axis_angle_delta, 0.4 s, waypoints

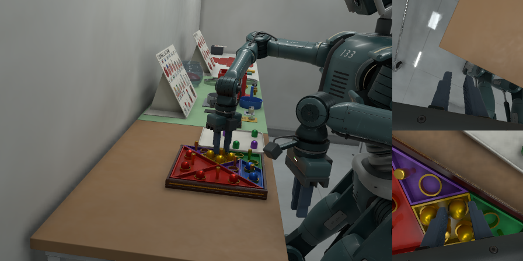R 422 -92 44, -1 -1 -100, -72 -69 1, 33. L 244 395 121, 0 0 -100, 24 -97 0, 20. Base. Camera 401 1148 517, 8 -94 -32, -99 -11 8

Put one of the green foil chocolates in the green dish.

right position: -0.4 -1.2 3.6; rotation: 0.92 -0.24 -0.31 0.1
left position: 0.0 0.0 0.0
base: 0.0 0.0 0.0
